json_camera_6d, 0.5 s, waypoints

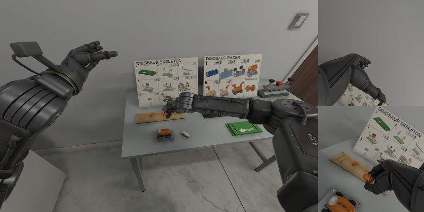R 44 50 653, -22 73 65, -13 -68 72, 7, tips 13 28 104, 20 47 106, 5 48 105, -8 35 48, -18 34 44. L -143 -149 321, 74 -53 42, 67 49 -56, 81, tips 13 10 103, 18 -89 104, 3 -89 105, -11 -90 102, -24 -88 86. Base. Camera 577, 0 -73 -68
{"right": {"position": [0.044, 0.050, 0.653], "rotation": [-0.967, -0.075, -0.243, -0.130, -0.677, 0.724], "gripper": 0.007, "thumb": [0.013, 0.028, 0.104], "index": [0.020, 0.047, 0.106], "middle": [0.005, 0.048, 0.105], "ring": [-0.008, 0.035, 0.048], "little": [-0.018, 0.034, 0.044]}, "left": {"position": [-0.143, -0.149, 0.321], "rotation": [-0.092, -0.690, -0.718, 0.668, 0.492, -0.558], "gripper": 0.081, "thumb": [0.013, 0.010, 0.103], "index": [0.018, -0.089, 0.104], "middle": [0.003, -0.089, 0.105], "ring": [-0.011, -0.090, 0.102], "little": [-0.024, -0.088, 0.086]}, "base": [0.000, 0.000, 0.000]}

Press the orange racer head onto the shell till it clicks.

{"right": {"position": [0.002, 0.102, 0.610], "rotation": [-0.964, -0.077, -0.253, -0.138, -0.669, 0.730], "gripper": 0.000, "thumb": [0.014, 0.038, 0.101], "index": [0.019, 0.041, 0.104], "middle": [0.004, 0.043, 0.103], "ring": [-0.009, 0.036, 0.047], "little": [-0.018, 0.034, 0.044]}, "left": {"position": [-0.143, -0.149, 0.321], "rotation": [-0.093, -0.690, -0.718, 0.668, 0.492, -0.558], "gripper": 0.081, "thumb": [0.013, 0.010, 0.103], "index": [0.018, -0.089, 0.104], "middle": [0.003, -0.089, 0.105], "ring": [-0.011, -0.090, 0.102], "little": [-0.024, -0.088, 0.086]}, "base": [0.000, 0.000, 0.000]}
